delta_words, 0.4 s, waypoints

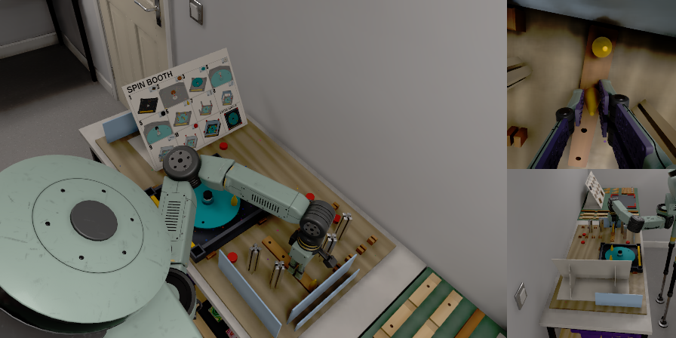R 222 981 521, 0 100 0, -64 0 -77, 18. Base. Camera 1023, 7 74 67, 100 -9 0

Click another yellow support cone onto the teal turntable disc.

R up 12 close 9 B500500500
